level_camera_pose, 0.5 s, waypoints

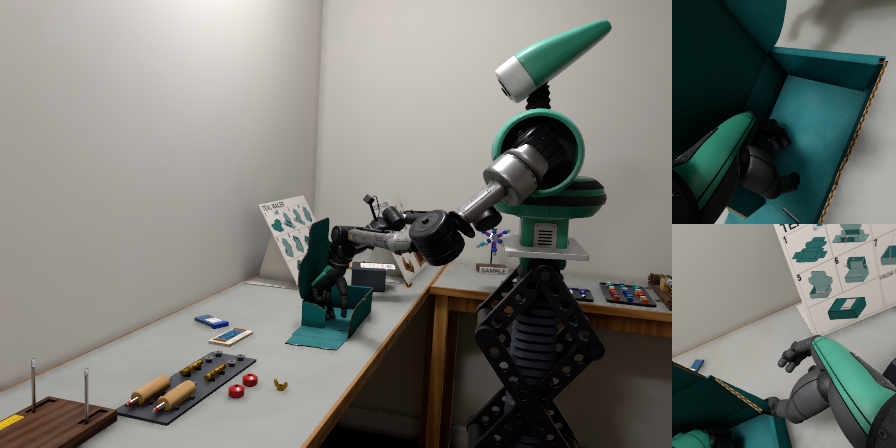R 11 360 1844, -50 61 -62, -67 18 72, 44, tips 14 18 124, 23 77 125, 7 77 125, -10 40 66, -21 40 59. L 23 467 1647, 20 95 -24, 64 -32 -70, 40, tips 14 -19 124, 23 -72 125, 6 -75 125, -10 -40 66, -21 -39 59. Base. Camera 1292, 1 14 99, 100 -5 0
R503590711450561438433518572044t500500500i500500500m500500500r500500500l500500500 L506617662520595476564468430040t500500500i500500500m500500500r500500500l500500500 B500500500

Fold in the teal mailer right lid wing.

R499591697473561425413519546049t502495500m500501500l499500499 L507621661523594473563465431061i506467498m500491503
